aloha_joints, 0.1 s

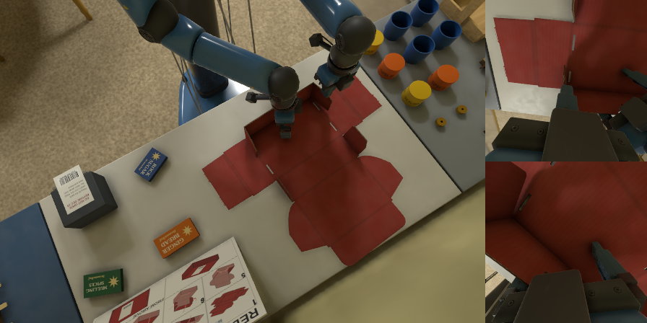R joints -32 7 81 7 -82 -26, 426 28 19, 4 15 -99, 84 -55 -5, 93. L joints -10 2 101 0 -103 7, 439 149 90, 0 0 -100, -5 -100 0, 0. Torso joints 777. Base. Camera 663 -248 804, -24 12 -96, 53 85 -3
[-0.181, 0.035, 1.755, 0.002, -1.792, 0.127, 0.00, -0.551, 0.128, 1.410, 0.114, -1.429, -0.448, 0.99, 0.777, 0.000, 0.000, 0.000]

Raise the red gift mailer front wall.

[-0.177, 0.052, 1.766, 0.010, -1.835, -0.023, 0.43, -0.535, 0.143, 1.361, 0.144, -1.412, -0.469, 1.00, 0.776, 0.000, 0.000, 0.000]
